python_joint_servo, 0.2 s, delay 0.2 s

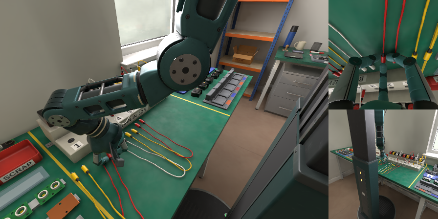R joints -40 9 66 -14 -107 1, 347 148 23, 27 -8 -96, 70 70 13, 18, tips 0 -18 152, 15 9 152, -15 9 152. Torso joints 830. Base. Camera 7 304 442, 48 -66 -58, -80 -60 2
arm.servo_j([-0.703, 0.164, 1.154, -0.244, -1.875, 0.022])
arm.gripper.move(0.018)
arm.move_thumb(0.000, -0.018, 0.152)
arm.move_index(0.015, 0.009, 0.152)
arm.move_middle(-0.015, 0.009, 0.152)
torso.move(0.830)
base.move(0.000, 0.000, 0.000)

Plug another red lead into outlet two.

arm.servo_j([-0.681, 0.190, 1.096, -0.249, -1.839, 0.006])
arm.gripper.move(0.015)
arm.move_thumb(0.000, -0.015, 0.152)
arm.move_index(0.013, 0.008, 0.152)
arm.move_middle(-0.014, 0.008, 0.153)
